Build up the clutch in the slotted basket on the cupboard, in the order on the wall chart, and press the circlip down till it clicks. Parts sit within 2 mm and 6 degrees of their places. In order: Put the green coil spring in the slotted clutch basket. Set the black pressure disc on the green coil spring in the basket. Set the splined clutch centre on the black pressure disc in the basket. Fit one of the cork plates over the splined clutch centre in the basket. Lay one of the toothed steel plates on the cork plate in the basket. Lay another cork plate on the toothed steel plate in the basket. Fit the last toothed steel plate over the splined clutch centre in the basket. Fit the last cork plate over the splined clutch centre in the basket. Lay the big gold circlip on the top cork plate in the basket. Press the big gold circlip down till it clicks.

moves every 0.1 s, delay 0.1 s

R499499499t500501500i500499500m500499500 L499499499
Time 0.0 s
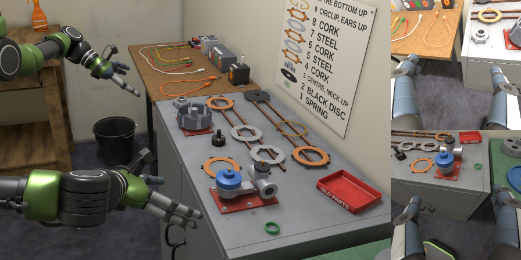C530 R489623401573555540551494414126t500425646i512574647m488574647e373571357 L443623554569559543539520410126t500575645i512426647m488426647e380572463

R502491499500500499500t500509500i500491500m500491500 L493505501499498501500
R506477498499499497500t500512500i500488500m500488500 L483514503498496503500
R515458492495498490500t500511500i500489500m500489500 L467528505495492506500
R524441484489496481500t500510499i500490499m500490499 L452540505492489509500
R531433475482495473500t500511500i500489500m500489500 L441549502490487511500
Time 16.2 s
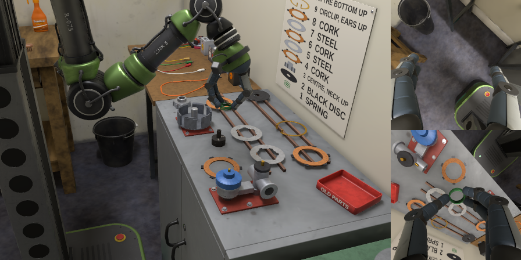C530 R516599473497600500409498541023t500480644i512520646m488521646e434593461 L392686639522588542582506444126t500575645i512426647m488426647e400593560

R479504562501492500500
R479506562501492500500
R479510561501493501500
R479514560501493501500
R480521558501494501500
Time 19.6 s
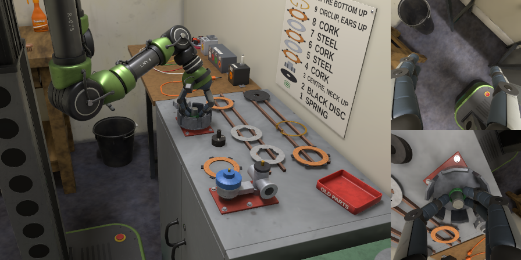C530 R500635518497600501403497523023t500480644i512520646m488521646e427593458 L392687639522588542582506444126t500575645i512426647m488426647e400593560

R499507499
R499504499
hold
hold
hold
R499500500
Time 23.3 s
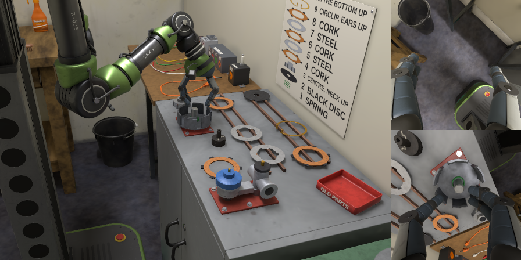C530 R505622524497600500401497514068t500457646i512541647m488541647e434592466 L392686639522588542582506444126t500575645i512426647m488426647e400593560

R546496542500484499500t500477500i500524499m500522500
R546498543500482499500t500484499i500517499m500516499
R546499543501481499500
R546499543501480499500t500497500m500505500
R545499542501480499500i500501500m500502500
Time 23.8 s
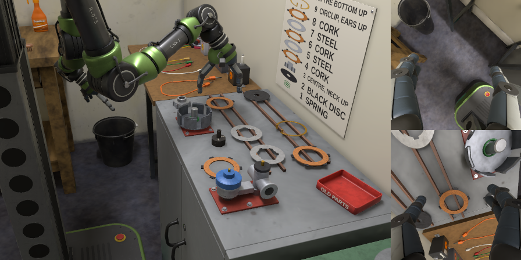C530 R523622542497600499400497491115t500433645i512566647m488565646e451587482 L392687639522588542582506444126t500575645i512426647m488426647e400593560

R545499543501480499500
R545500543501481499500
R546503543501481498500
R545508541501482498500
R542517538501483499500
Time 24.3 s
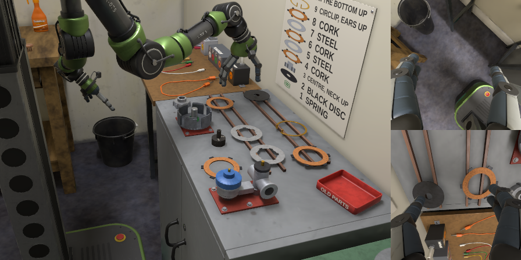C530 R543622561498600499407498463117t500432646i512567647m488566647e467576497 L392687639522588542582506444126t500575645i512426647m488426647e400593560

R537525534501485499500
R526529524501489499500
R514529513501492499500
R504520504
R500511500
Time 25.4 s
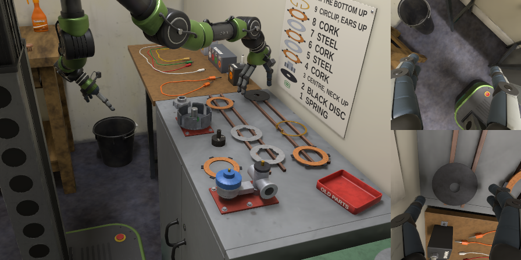C530 R555635574500600499416499446117t500432646i512567647m488566647e479563506 L392687639522588542582506444126t500575645i512426647m488426647e400593560

R502510497
R501511498
R500510498
R500508499
hold
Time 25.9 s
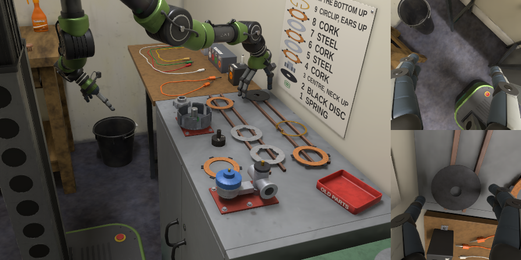C530 R556639574499600499416499446117t500432646i512567647m488566647e480561507 L392687639522588542582506444126t500575645i512426647m488426647e400593560

hold
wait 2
R499499498
R499498498
hold
R499498498
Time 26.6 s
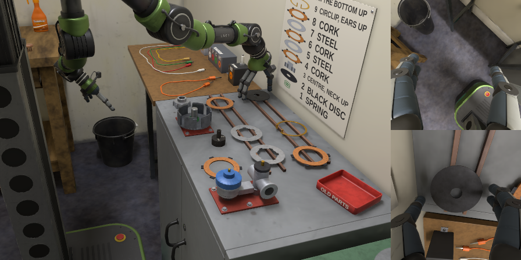C530 R556640574500600499416499446117t500432646i512567647m488566647e480561507 L392687639522588542582506444126t500575645i512426647m488426647e400593560

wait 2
Rt500508500i500494500
Rt500513501i500483503
Rt500513501i500483503
Rt500513500i500483502
Rt500511499i500483501
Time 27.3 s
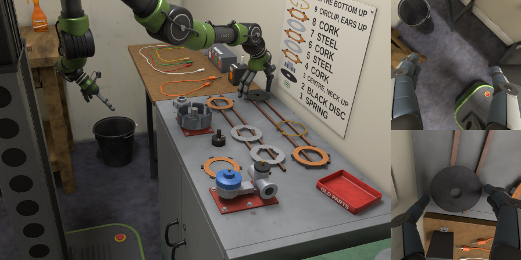C530 R556640573499600499416499446098t500445647i512554649m488566647e480561507 L392687639522588542582506444126t500575645i512426647m488426647e400593560

Rt500509499i500483501
Rt500512498i500483500
Rt500513498i500483500
Rt500513497i500483500
Rt500510499i500483499
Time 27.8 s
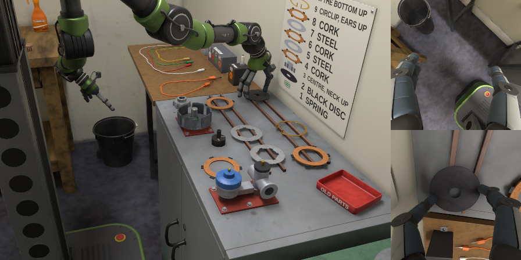C530 R556639573500600499416499446083t500456645i512546649m488566647e481561508 L392687639522588542582506444126t500575645i512426647m488426647e400593560

Rt500508500
Rt500505502
hold
R499500498
R499489498501501499500
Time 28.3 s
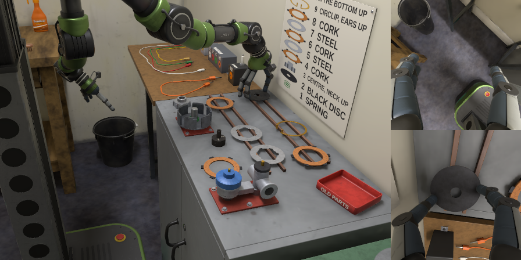C530 R556639573499600499416499446083t500456646i512545649m488566647e481561508 L392687639522588542582506444126t500575645i512426647m488426647e400593560

R497477496501503499500
R489461489501508499500
R477454479500513500500
R465458469500517501500
R457468462500520501500
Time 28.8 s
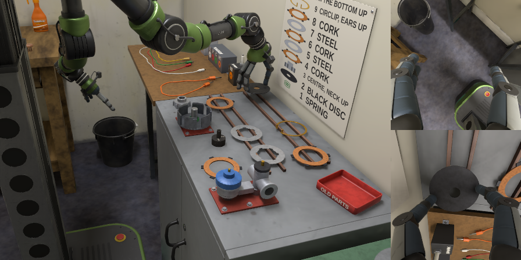C530 R552627569500600500411500454084t500454646i512544649m488566647e472572501 L392687639522588542582506444126t500575645i512426647m488426647e400593560

R452480457500521501500
R451489455499523501500
R451495454499523501500
R452498455499524502500
R451500455500523502500
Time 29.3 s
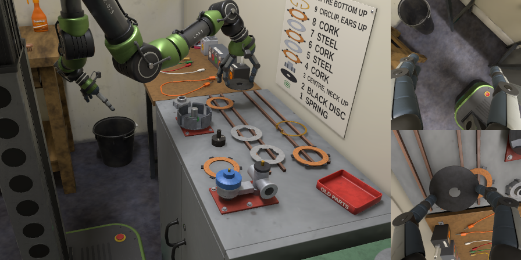C530 R533620551499600500401499485084t500454646i512544649m488566647e455585487 L392687639522588542582506444126t500575645i512426647m488426647e400593560

R450500455500523502500
R450500454499523501500
R450500454499522501500
R451501455499520501500
R453504457499517501500
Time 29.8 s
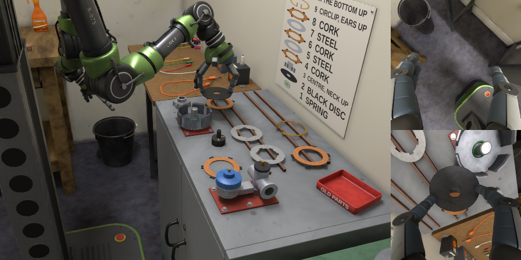C530 R512620531498600501402498519084t500454646i512544649m488566647e440591471 L392687639522588542582506444126t500575645i512426647m488426647e400593560

R463510466499513501500
R475516477499509501500
R487514488500505501500
hold
hold
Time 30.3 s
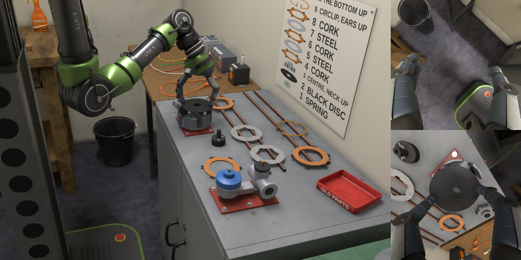C530 R500624519497600501406497534084t500454646i512544649m488566647e431593462 L392686639522588542582506444126t500575645i512426647m488426647e400593560

hold
hold
R497500500
R494500502
hold
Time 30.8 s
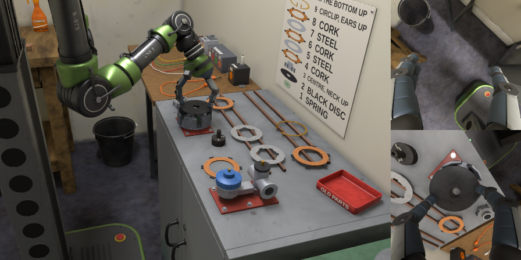C530 R500625519497600501406497534084t500454646i512544649m488566647e431593462 L392687639522588542582506444126t500575645i512426647m488426647e400593560

R496500501
R499502499
R499504499
R500508499
R499510499
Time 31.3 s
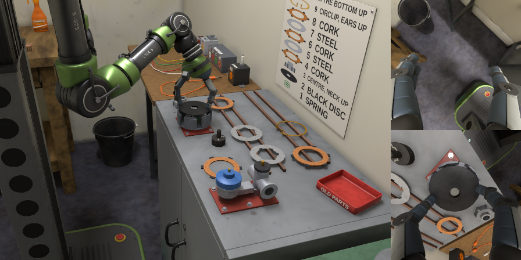C530 R499627520497600501406497534084t500454646i512544649m488566647e431593462 L392687639522588542582506444126t500575645i512426647m488426647e400593560

R499512499
R499512499
R499512499
R500510499
R499508499
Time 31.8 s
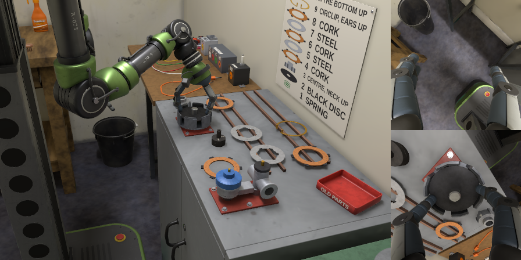C530 R499632520497600501406497534084t500455646i512544649m488566647e430593461 L392687639522588542582506444126t500575645i512426647m488426647e400593560

R500506499t500500499
R500505499t500500498
hold
Rt500502499i500485499
R501502498t500503500
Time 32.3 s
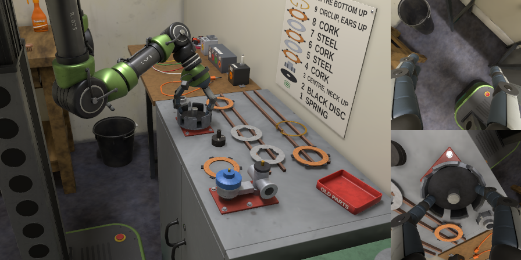C530 R499633520497600500406497534085t500453644i512543649m488566647e430593460 L392687639522588542582506444126t500575645i512426647m488426647e400593560

Rt500505501
Rt500491501i500510500m500502501
Rt500493502i500508500
Rt500490501i500513499m500503500
Rt500488500i500516498m500505499
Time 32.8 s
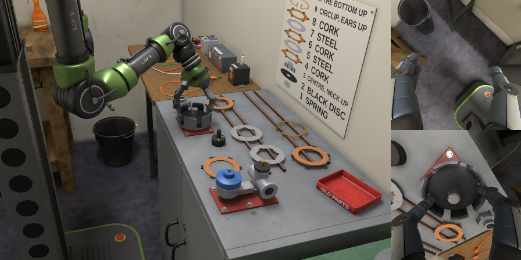C530 R499633520497600501406497534092t500450646i512550649m488569647e429593460 L392687639522588542582506444126t500575645i512426647m488426647e400593560

Rt500485499i500515498m500506499
Rt500484498i500506500
Rt500484497i500502501m500505499
Rt500489498i500501501
Rt500495501i500505500
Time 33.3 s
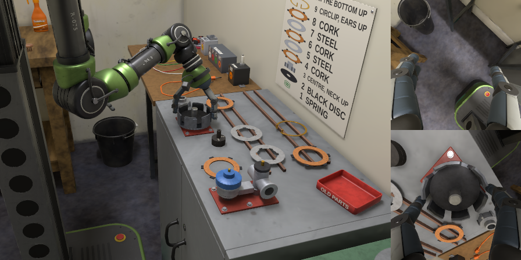C530 R499634520497600501406497534122t500430644i512562649m488577646e430593460 L392687639522588542582506444126t500575645i512426647m488426647e400593560

Ri500508499
Rt500498502i500509498
Rt500495499i500509497
Rt500494498i500508497
Ri500506498
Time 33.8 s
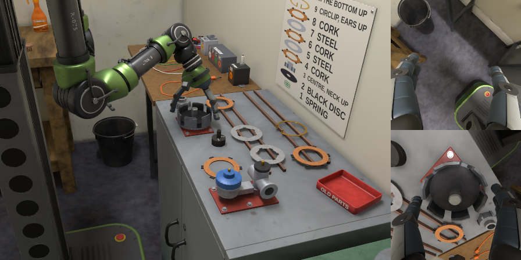C530 R499634520497600501406497534126t500424645i512573646m488577645e430593460 L392687639522588542582506444126t500575645i512426647m488426647e400593560

R499499499t500505500i500495500m500492501
R499494499t500515501i500486501m500485501
R499487499t500515501m500486501
R498480498502500498500t500513501i500488500m500488500
R495477496504500495500t500512500i500489500m500488500
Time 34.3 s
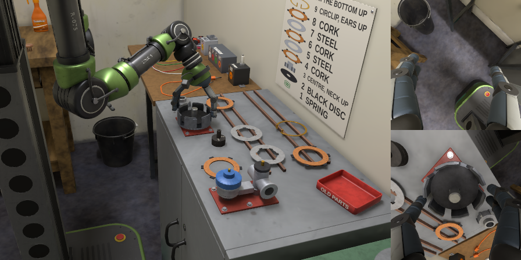C530 R499630520497600501406497534106t500438645i512561647m488562647e430593461 L392687639522588542582506444126t500575645i512426647m488426647e400593560

R492479493507500491500t500512500i500489500m500488500
R489483491509500488500t500512500i500488500m500488500
R487486490511500486500t500512500i500489500m500488500
R487488489512500485500t500503500i500498500m500498500
R487489489512500485500t500512499i500491500m500491500
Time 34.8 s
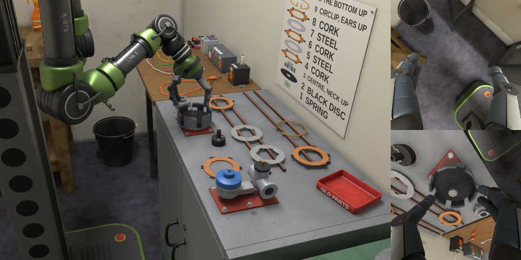C530 R495622516516597517407509535075t500454646i512547647m488546647e420592448 L392687639522588542582506444126t500575645i512426647m488426647e400593560

R488489490511500486500t500501500i500499500m500499500
R490488492509500489500t500512499i500491499m500491499
R493488495507500492500t500499500i500498500m500498500
R496491497504500495500m500499500
hold
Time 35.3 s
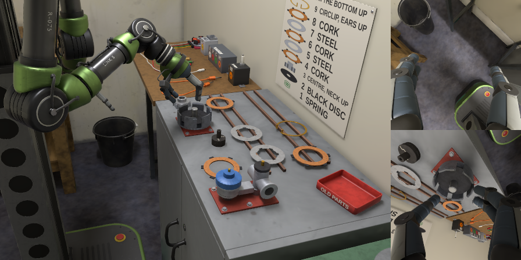C530 R492618514528592528408517536064t500460645i512541647m488541646e412588436 L392686639522588542582506444126t500575645i512426647m488426647e400593560

hold
hold
Rt500499500
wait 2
B500497500
B500489501
B500476501
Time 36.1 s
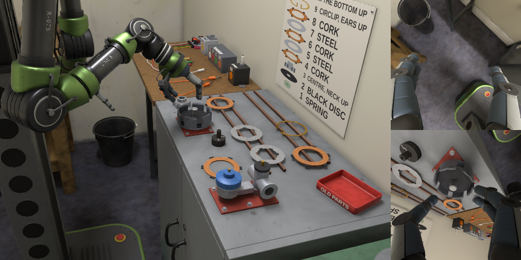C530 R492617513529592528409518536067t500458645i512541647m488541647e413588434 L392687638522588541583505444126t500575645i512426647m488426647e400593559

B500463502
B500452502
B499444503
B499437503
B500434503
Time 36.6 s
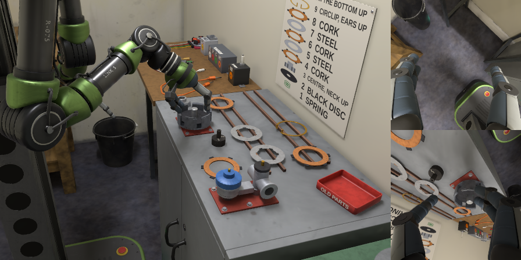C530 R499617489529592528408518536067t500458645i512541647m488541647e420588410 L398686613522588542583506444126t500575645i512426647m488426647e407593534

B500433503
B500436503
B499440503
B500447502
B500456502
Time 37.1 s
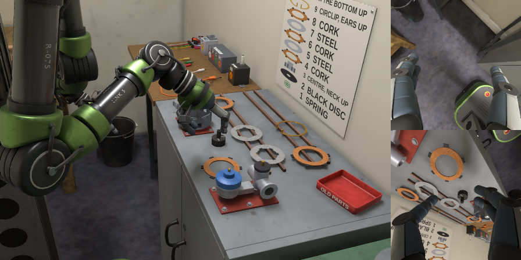C530 R509617459528591529408518535067t500458645i512541647m488541647e430588379 L406686582521588542584506445126t500575645i512426647m488426647e416593504

B500467501
B500479501
hold
hold
hold
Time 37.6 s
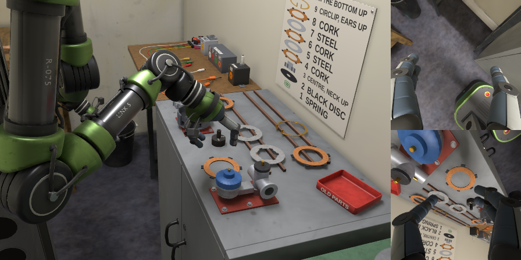C530 R512617450528592529408518534067t500458645i512541647m488541647e434588370 L409686573521588542584506446126t500575645i512426647m488426647e418593495

hold
hold
hold
R498497508499497500500 B500500500
R496494522498494500500
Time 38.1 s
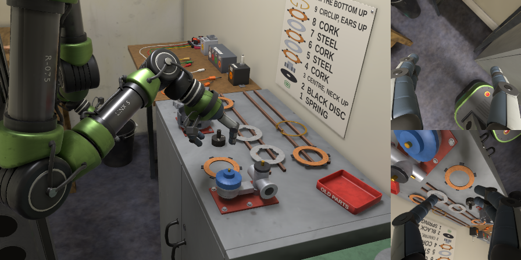C530 R512617451528592528408518534067t500458645i512541647m488541647e434588371 L409686573521588542584506446126t500575645i512426647m488426647e419593495

R492494541497490501500
R490497553495487501500
R489499560494483502500
R489499561494481502500
R489499560494480502500
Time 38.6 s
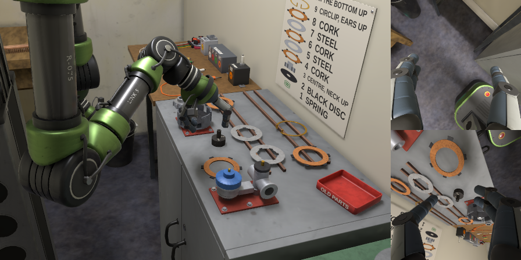C530 R507616473521594526403518513067t500457645i512541647m488541647e445592384 L409687574521588542584506446126t500575645i512426647m488426647e419593495

R488499558494479502500
R489499556493479501500
R489498555493479501500
R490498554493479501500
R490499553494479502500
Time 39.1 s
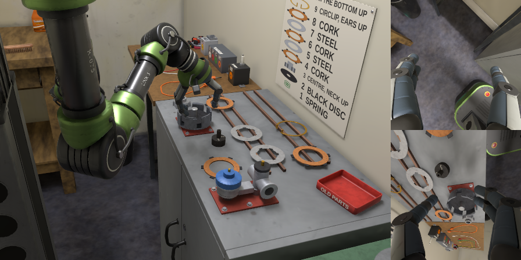C530 R501616500512597520404516478067t500457645i512541647m488541647e453592404 L409687574521588542584506446126t500575645i512426647m488426647e419593495

R490499552494479502500
R490499552494479502500
R489499552493480502500
R489499553493480502500
R489499555494480502500
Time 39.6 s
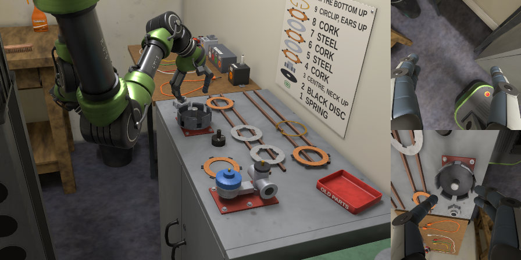C530 R496616520504599513414510451067t500457645i512541647m488541647e457588425 L409687574521588542584506446126t500575645i512426647m488426647e419593495

R489500556494479501500
R489503558494479501500
R488508558494480501500
R489517555495482502500
R490525548495484502500
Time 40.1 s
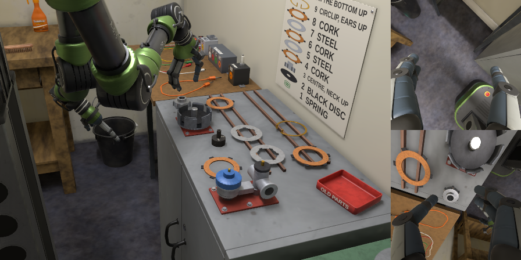C530 R491619545500600503432502426067t500457645i512541647m488541647e461577447 L409687574521588542584506446126t500575645i512426647m488426647e419593495

R493530533496487501500
R495529518498490500500
R497520506
hold
hold
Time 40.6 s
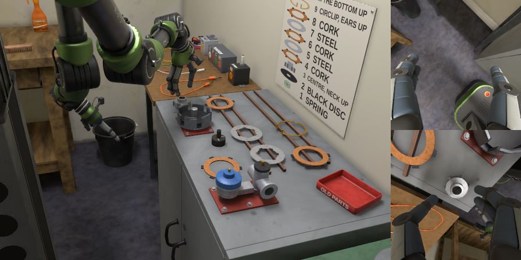C530 R488629554499600499443499418067t500457645i512541647m488541647e462570456 L409687574521588542584506446126t500575645i512426647m488426647e419593495

hold
R500500499
hold
hold
R500502499
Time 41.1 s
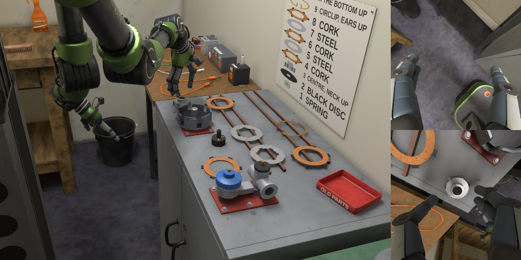C530 R489629554499600499443499418067t500457645i512541647m488541647e462570456 L409687574521588542584506446126t500575645i512426647m488426647e419593495

R499506499
R500512499
R499516499
R500519499
R499519499
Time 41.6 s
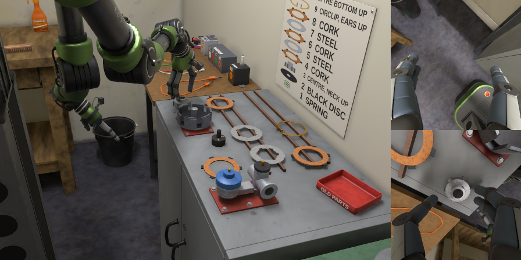C530 R489635555499600499443499418067t500457645i512541647m488541647e462569456 L409687574521588542584506446126t500575645i512426647m488426647e419593495

R499517499
R499514499500501500500
R500511499
R500508499
hold
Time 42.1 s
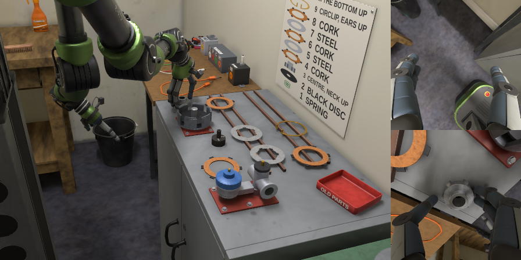C530 R489641555499600499442499419067t500457645i512541647m488541647e462568458 L409687574521588542584506446126t500575645i512426647m488426647e419593495

R499501499
hold
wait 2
Rt500504500i500496500m500496500
Rt500511500i500489500m500489500
Rt500507500i500495500m500495500
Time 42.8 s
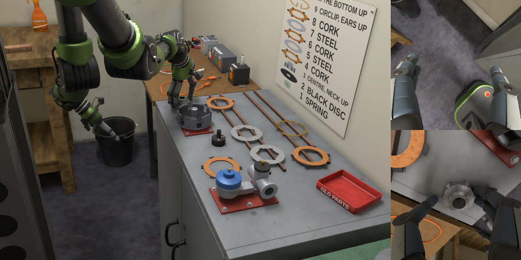C530 R489642555499600499442499419060t500461645i512538647m488538647e462568458 L409687574521588542584506446126t500575645i512426647m488426647e419593495

Rt500502500
Rt500505499i500496499m500496499
Rt500516497i500487498m500488498
Rt500526493i500480496m500480496
Rt500527492i500478495m500478495
Rt500527492i500477495m500477495
Rt500527492
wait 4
R500488498
R500476496
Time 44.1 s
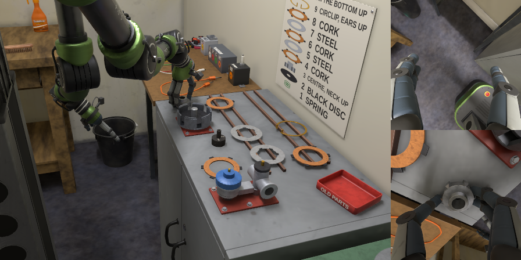C530 R489641555499600499442498419051t500466645i512534647m488535646e462568458 L409687574521588542584506446126t500575645i512426647m488426647e419593495

R503461489500501500500
R505454478500502500500
R509457465500503500500
R512465454500504500500
R514476447500504500500
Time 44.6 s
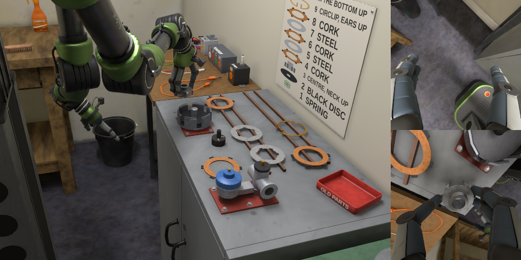C530 R492624543499600499439499421051t500466645i512534647m488534647e462576447 L409687574521588542584506446126t500575645i512426647m488426647e419593495

R515484444500504500500
R515491444499504500500
R515496446499504500500
R512502456
R508507468
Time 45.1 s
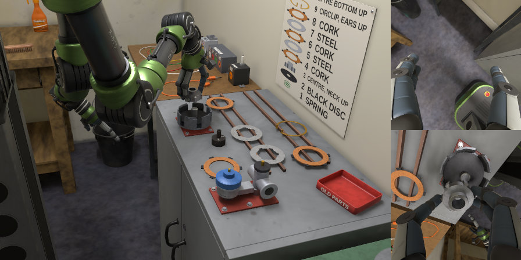C530 R499621523499600499435499424051t500466645i512534647m488534647e461585430 L409687574521588542584506446126t500575645i512426647m488426647e419593495

R504506482
hold
R500500497
hold
hold
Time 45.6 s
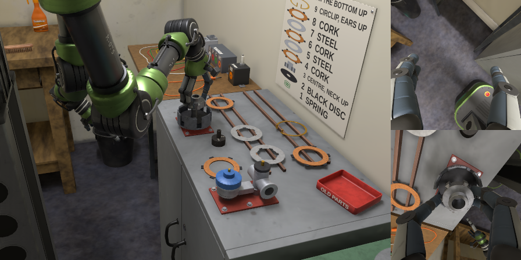C530 R500623519499600499435499424051t500466645i512534647m488534647e461587426 L409687574521588542584506446126t500575645i512426647m488426647e418593495

hold
hold
R498499500
R497499500
R497501501
R498504500
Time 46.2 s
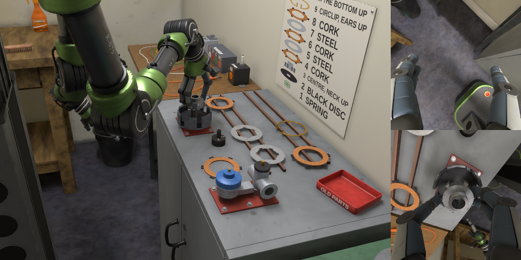C530 R500624519499600499435499424051t500466645i512534647m488534647e461587426 L409687574521588542584506446126t500575645i512426647m488426647e419593495

R499508499
R499511498
R499513498
R499514498
R499513499
